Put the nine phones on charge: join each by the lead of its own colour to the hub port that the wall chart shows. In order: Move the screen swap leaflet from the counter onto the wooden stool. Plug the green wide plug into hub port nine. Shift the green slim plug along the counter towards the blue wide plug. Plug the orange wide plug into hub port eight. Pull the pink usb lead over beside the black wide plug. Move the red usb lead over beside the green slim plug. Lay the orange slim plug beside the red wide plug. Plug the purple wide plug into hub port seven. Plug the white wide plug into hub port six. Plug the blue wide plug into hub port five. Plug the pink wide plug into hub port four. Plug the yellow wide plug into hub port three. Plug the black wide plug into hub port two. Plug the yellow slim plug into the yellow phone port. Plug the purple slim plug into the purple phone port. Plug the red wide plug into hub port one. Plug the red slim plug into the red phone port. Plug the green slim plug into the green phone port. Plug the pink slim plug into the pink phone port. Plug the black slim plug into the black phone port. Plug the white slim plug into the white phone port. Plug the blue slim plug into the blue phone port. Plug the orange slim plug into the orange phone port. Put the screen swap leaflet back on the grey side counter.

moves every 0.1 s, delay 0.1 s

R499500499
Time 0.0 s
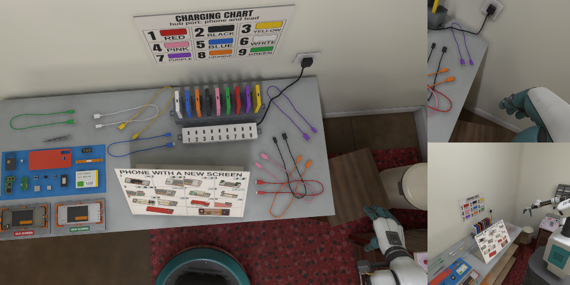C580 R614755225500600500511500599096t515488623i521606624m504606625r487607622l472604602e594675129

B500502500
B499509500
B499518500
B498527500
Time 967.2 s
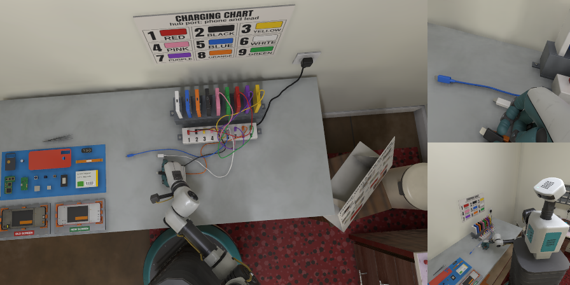C580 R448816274454589505498493600002t518533607i519557606m507543569r490541562l479540556e517773181

hold
hold
hold
hold
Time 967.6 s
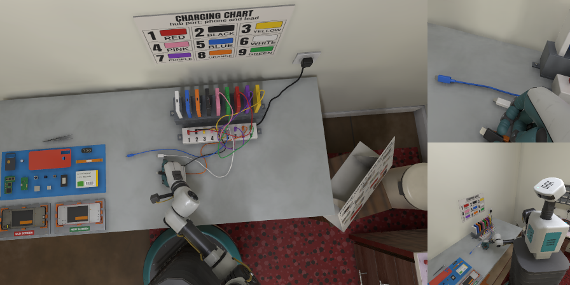C580 R448816274454589505498493600002t518533607i519557606m507543569r490541562l479540556e517773181

hold
hold
hold
hold
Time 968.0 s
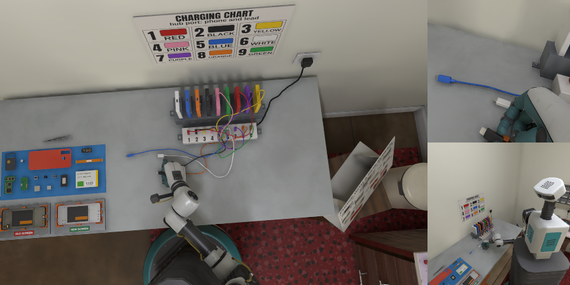C580 R448816274454589505498493600002t518533607i519557606m507543569r490541562l479540556e517773181

hold
hold
hold
hold
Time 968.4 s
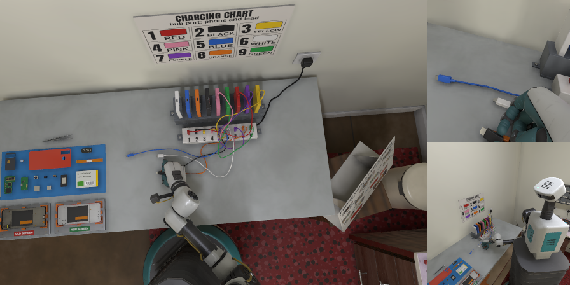C580 R448816274454589505498493600002t518533607i519557606m507543569r490541562l479540556e517773181

R500504499
R500503499t500505497i500499501
R500502499496501500500t500506497i500498501m500501498r499500498l500500498
R500501499492501500500m500500497r499500497
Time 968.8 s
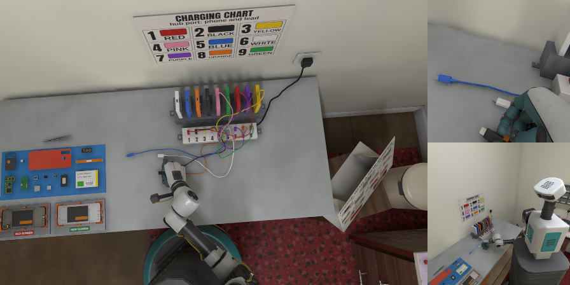C580 R448816274454589505498493600002t518534607i519557607m507543569r490541562l479540556e517773181

R500499500490500500500t500506497m500500497l501501498
R500498500491500499500m500500497r500501497l501501498
R499494499494500499500
R499492499t500503498i500498499m500501499l500500499
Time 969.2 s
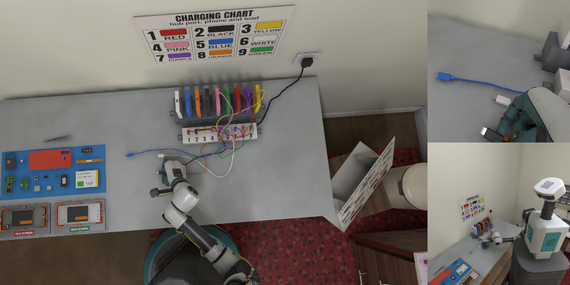C580 R449815274454589495498505600001t518535606i518558608m507544566r490541559l479541553e518772186

R499494499t500502499m500500501r500500501l500500501
Rm500500502r500500502
Rl501499502
hold
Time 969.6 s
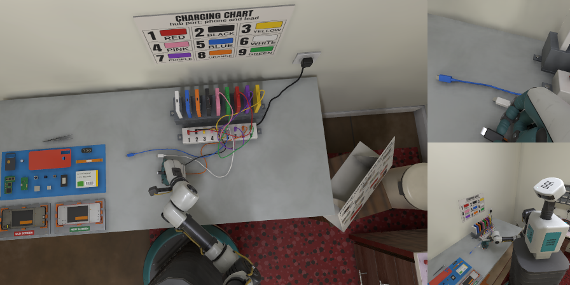C580 R449813273455589493498507600001t518535606i518558608m507544566r490542558l478541553e519772187

hold
hold
hold
hold
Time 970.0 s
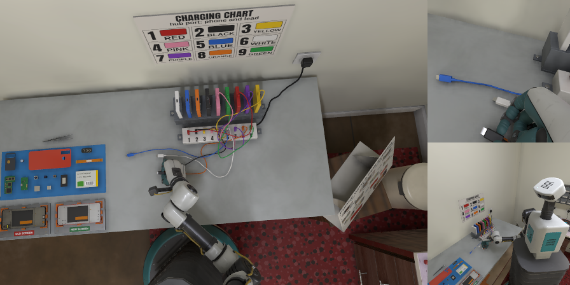C580 R449813273455589493498507600001t518535606i518558608m507544567r490542560l479540554e519772187

hold
hold
hold
hold
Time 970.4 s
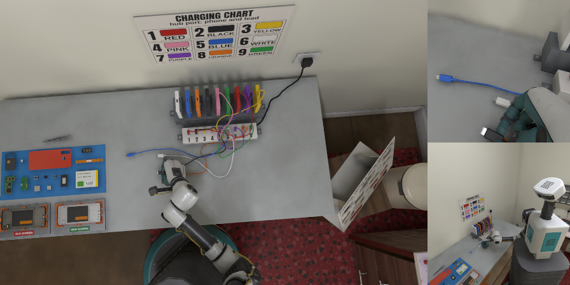C580 R449813274455589493498507600001t518535606i518558608m507544567r490542560l479540554e519772187

hold
hold
hold
hold
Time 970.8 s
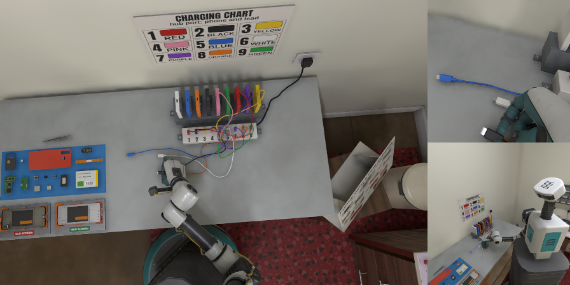C580 R449813274455589493498507600001t518535606i518558608m507544567r490542560l479540554e519772187

hold
hold
hold
hold
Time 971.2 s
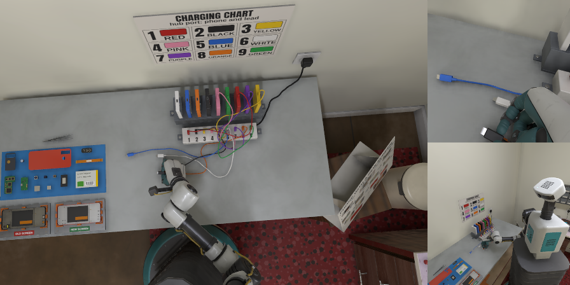C580 R449813274455589493498507600001t518535606i518558608m507544567r490542560l479540554e519772187

hold
hold
hold
hold
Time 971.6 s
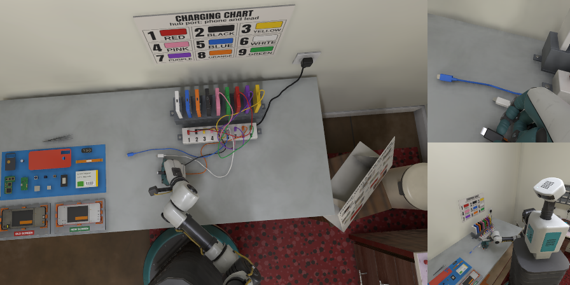C580 R449813274455589493498507600001t518535606i518558608m507544567r490542560l479540554e519772187

hold
hold
hold
hold
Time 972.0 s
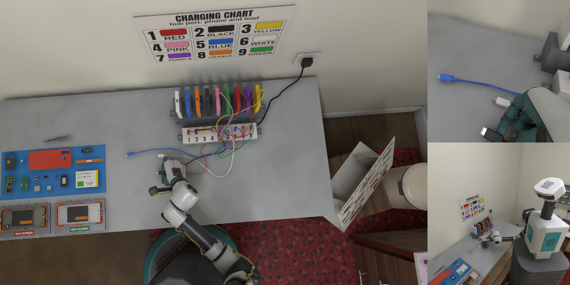C580 R449813274455589493498507600001t518535606i518558608m507544567r490542560l479540554e519772187

hold
hold
hold
hold
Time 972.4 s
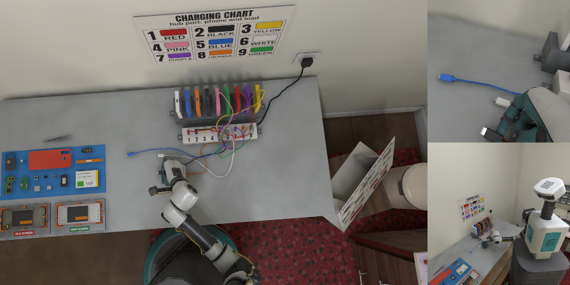C580 R449813274455589493498507600001t518535606i518558608m507544567r490542560l479540554e519772187

hold
hold
R500498499494498500500
R500496497487496499500
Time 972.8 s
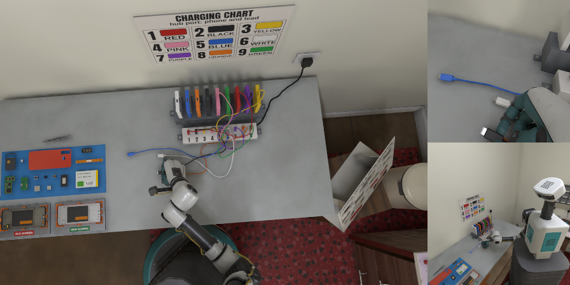C580 R449813274455589493498507600001t518535606i518558608m507544567r490542560l479540554e519772187

R499493497482495499500
R499492495479495498500
R499493495477495498500t501503498
R499494494475495498500t501504498i500497498r500500499l500501499
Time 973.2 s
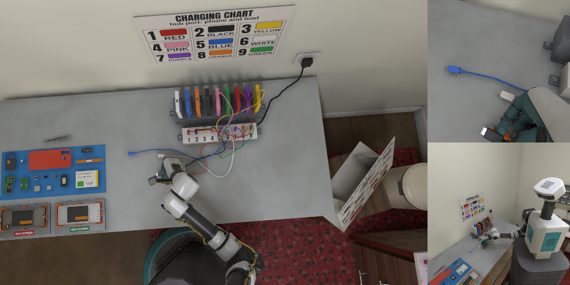C580 R449810271457585470493530595001t518535606i518558608m507544567r490542560l479540554e521769198

R498495492471496496500m500500499
R497496491467497495500t501505498i501496498m500501498r500501498l500501498
R496497490467498495500m500500497r500501498l500501498
R497498491472498496500m500501498r500501498
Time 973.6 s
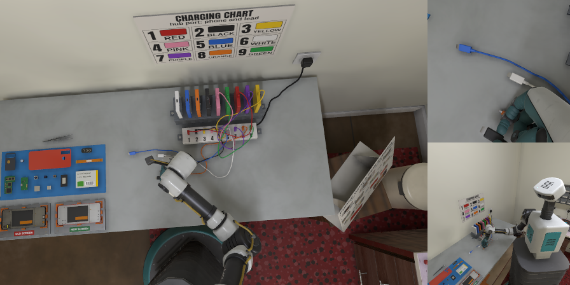C580 R448807267462566435490566574001t518535606i518558608m507544566r490542558l478541553e517765213

R498499492478499497500m500500498
R498500495486499498500i500497499l500500499
R499502496498499499500t500503498i500498499m500500501l501500500
R499504496510500501500i500498500m500500503r500499502l501499502
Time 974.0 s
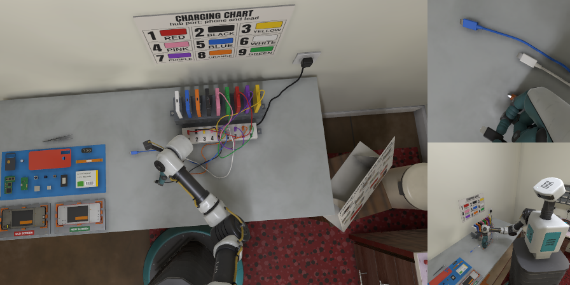C580 R448806263466543416492588548001t518535606i518558608m507545563r490543557l478542551e509763221

R499507495520500503500
R499510494527499504500m500499503r500499503l500499502
R499510493528499504500
R499510493527500504500
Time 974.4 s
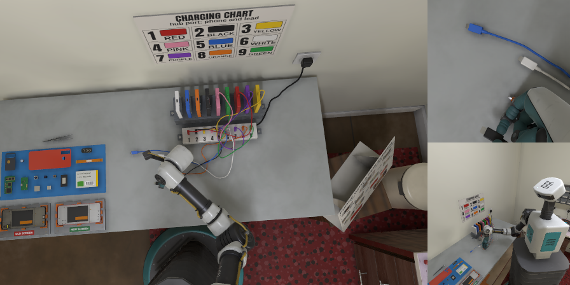C580 R448809262465561429489573568001t518535606i518558609m507544566r490542559l479541553e515766213

R499510495523500503500
R499510497519500503500i501497498
R499511499517500503500m500501499r500500499
R500511499515500502500t500502499
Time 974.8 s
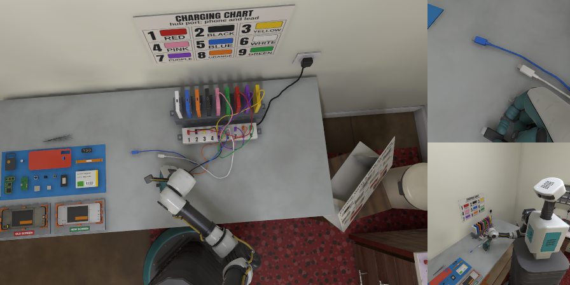C580 R447813261462580453486545588001t518535606i518558609m507544567r490542560l478540554e519770198

R500509498512500502500i500498499m500500501r499500500
R500508498509500501500r500500501
R499507499506501501500l501500501
R499506500504501501500
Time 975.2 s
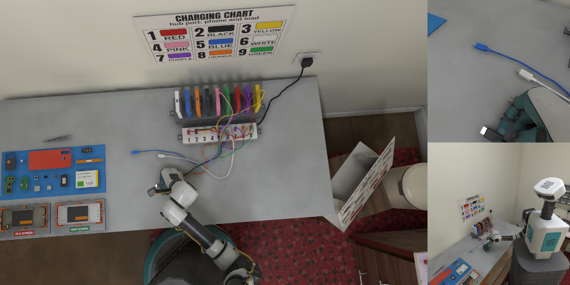C580 R447817261460586468485528595001t518535606i518558608m507544568r490542560l478540554e519772188

hold
Rt501504498
hold
Rt501505498i500498500m500500499r500500499l500500499
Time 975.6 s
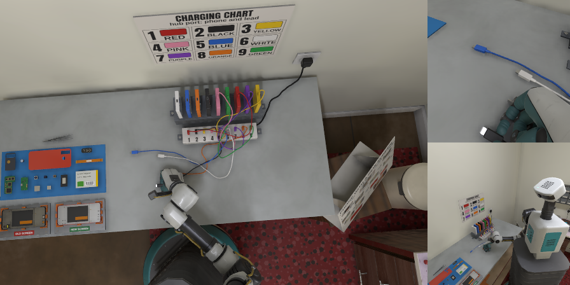C580 R447818262459587472485524596001t518534606i519557607m507544568r490542560l479540555e519772186

R499501500500500500500t500505497m500501498r499500498
Rl500501498
Rm500501498r500501498
hold
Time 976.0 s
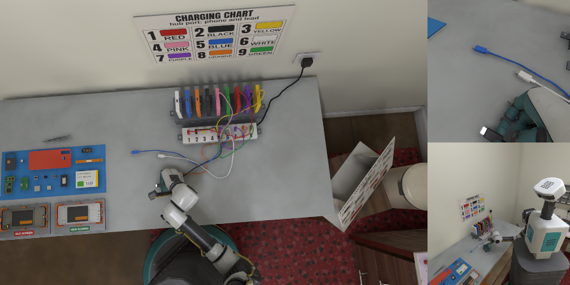C580 R447818262459587473485523596001t518535606i518557608m507545566r490542559l479541554e519772186

R499501500500500500500
hold
hold
hold
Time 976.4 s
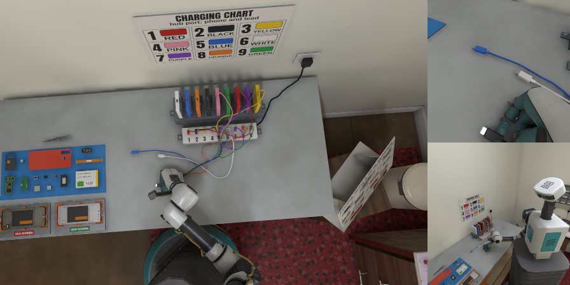C580 R447818262459587473485523596002t518535606i518557608m507545565r490542558l479541553e519772186

Rm500500499l500500499
R500502499t500502499i500499500
R500502498499500499500t500499500i500501500m500500501l500500501
R500503498t500497500i500503500m500500501l500500501
Rt500496500i499504500
hold
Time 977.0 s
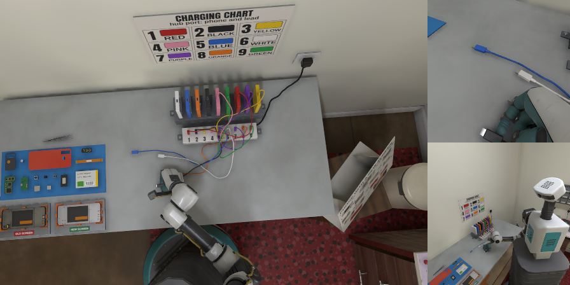C580 R447818262460587472485524596004t518533606i519558608m507545565r490542558l478541553e519772186

Rt500501500i499503501
R499503500503502501500t500501500i499504501
R499503499509504502500t500501500
R499503497513506502500t500499500i499504501
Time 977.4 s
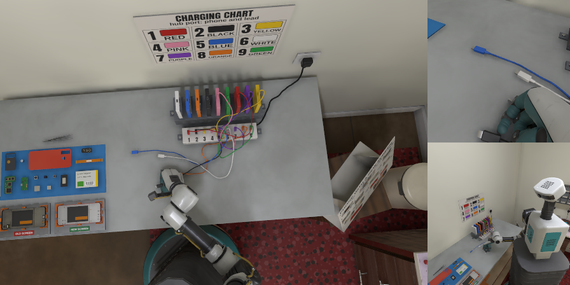C580 R447818262458588476487520597005t518532606i518560608m507545565r490542558l478541553e519772185

R499503497514506502500i499503501
R499503498511505502500
R499503499
R499503500
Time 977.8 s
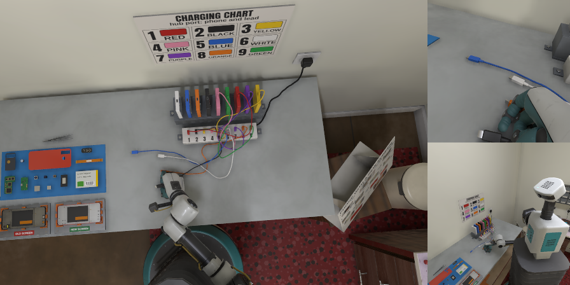C580 R447819262455589495494503600007t518531606i518563608m507545565r490542558l478541553e516773174

R499503500500500500500
hold
hold
hold
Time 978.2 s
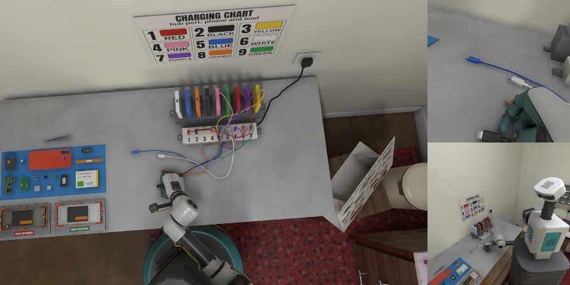C580 R447819262455589495494502600007t518531606i518562608m507545565r490542558l478541553e516773174

hold
R499501499t500499500i499502501
R499499499499499500500
R499499500495493500500
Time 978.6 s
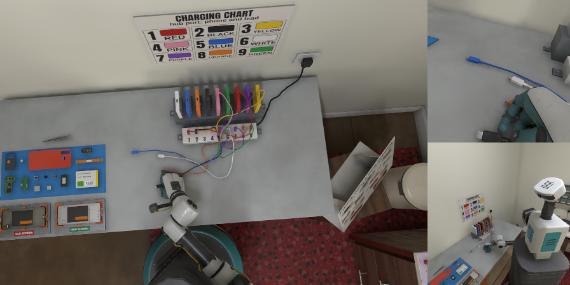C580 R447819262455589495494502600008t518531606i518563608m507545565r490542558l478541553e516773174

R498500502491486500500i500502501r500500501
R498500502489483500500i500501500m500500501l501500501
R498501501489483500500t500505500i501495499m499499509r500498508l501498507
R499501500492489500500
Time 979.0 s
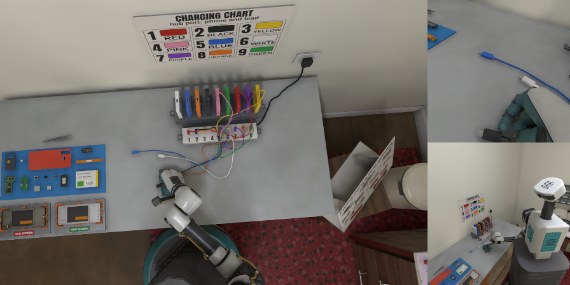C580 R447818262457587476475515596009t518531606i518564608m507545566r490542559l478541554e521771183

Ri501495500
Ri500495500m500500502
Rt500501498i500497498
Rt500506496i501493496m500500497r500500497l500500497
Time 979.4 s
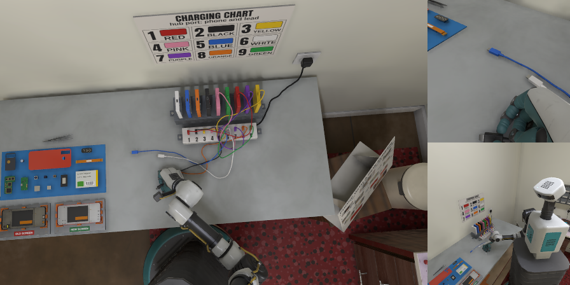C580 R447818261459586469469519593001t518535606i518557608m506544574r490541566l479539560e524770190

Rt500505497i501495497l501500497
Rt500502499i500497499m500500497
Rt500502500m500500497r500500497l501500497
Rt500503499i500497499m500500497
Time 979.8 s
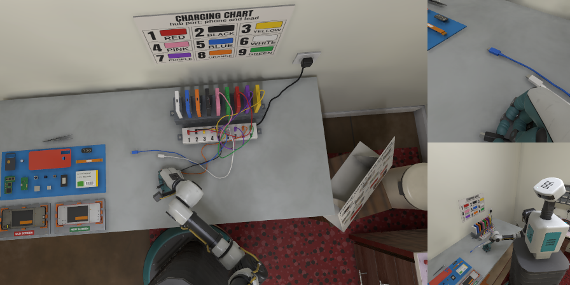C580 R447818261459586469469519593000t518537605i519556606m506544571r490540563l479539557e524770190

Rm500500497r500500497
R499501499m500500497r500500497l500500498
R499501499501500500500i500496499m500500497l500500498
R499502499504500501500m500500497r499501497l500501498
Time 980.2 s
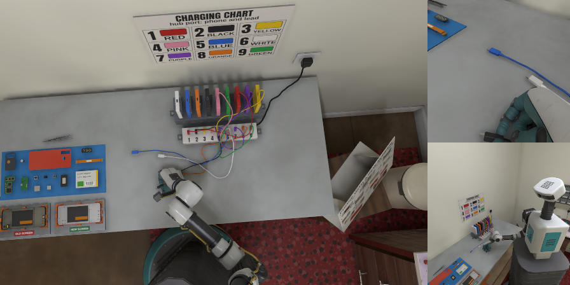C580 R447818261459586469469519593000t518537605i519555606m506544567r491540559l479539554e523770190

R499502500506500502500i501496499m500500497
R500502499505500501500t501504499m500501498l500501499
Rt501506498i501495498m500501498r500501499l500501499
Rt500505498i500496498
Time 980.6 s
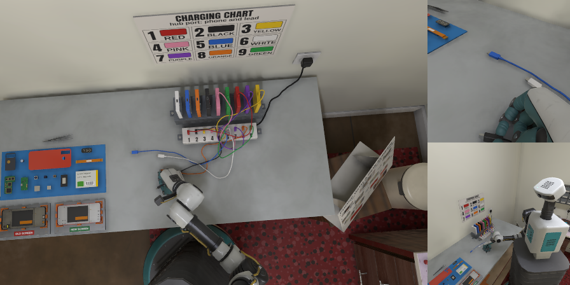C580 R447818262458587474468512594000t518536606i519555607m506544563r490541557l479541552e524770187

R499502500t500506498i500495498r500501499l500501499
Rt500508496i501493496r500502499
R499499500t501510495i502492495
R499495499t501511494i502490494
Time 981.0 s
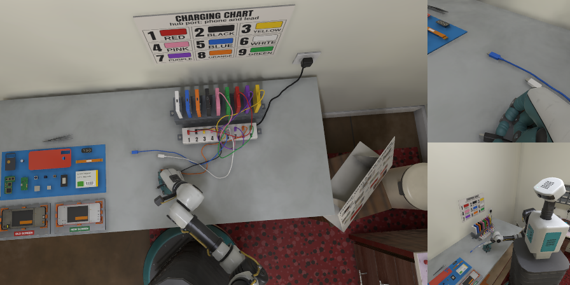C580 R447818262458587474468512594000t518536606i519555607m506545562r490543556l478542551e524770187

R499491500t501510495i502491495
R500489500t501506497i500495497
R499487500i499495498
R499488499
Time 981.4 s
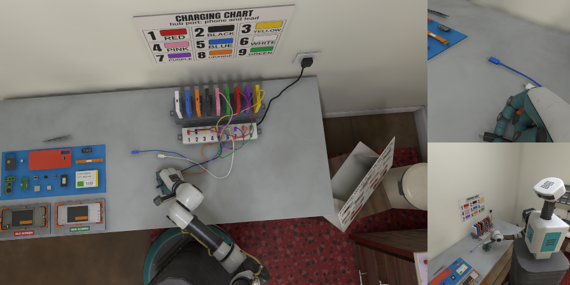C580 R447814262458587474469512594000t518537606i520555607m506545562r490543556l478542551e525770187

R499492499
hold
hold
hold
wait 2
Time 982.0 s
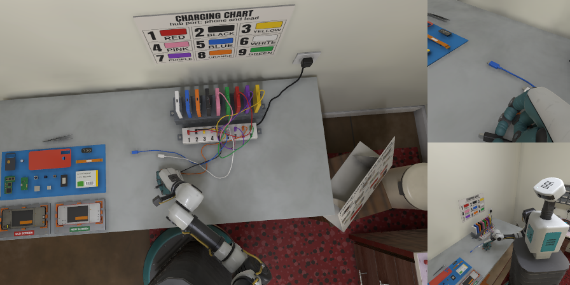C580 R447811262458587474468512594000t518537606i520555608m506545562r490543556l478542551e526769188

R499506500505500503500
R500511499510501505500
R501513498512501506500i500494497
R500512498511501505500i500495497
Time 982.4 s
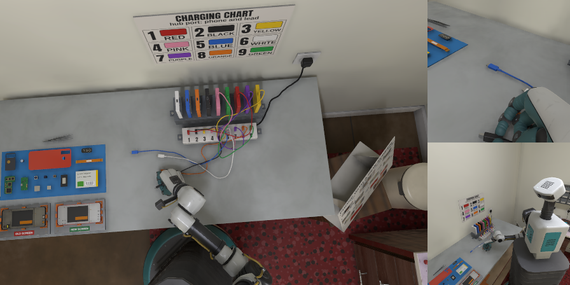C580 R447814262454587483469502595000t518537606i519555608m506545562r490543556l478542551e527769185

R499511499506500503500
R499511499t500506497
hold
hold
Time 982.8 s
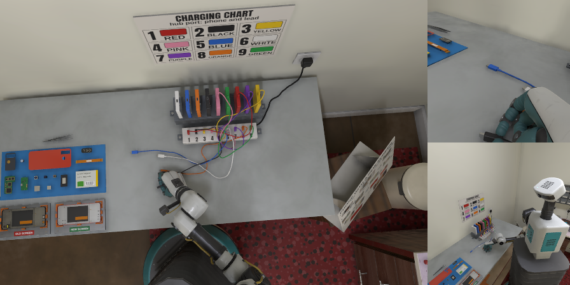C580 R447818262450586489469494595000t518537606i519555608m506545562r490543556l478542551e526770180

R499501500
hold
hold
R499501499501501500500t501503498i501497498m500500502r500499502l500499501
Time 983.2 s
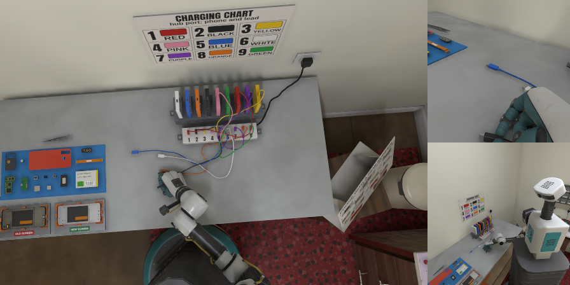C580 R447818262450586489469494595000t517537606i519555608m506545562r490543556l478542551e526770180

R499500499t501498500i500503499m500500504r500496504l501497503
R500497499t500495500i499507500m500498508r500498508l501498507
R500492500t500494501i499508501m500500508r500499505l501499505
R499488500m500501505r500500503l500500503
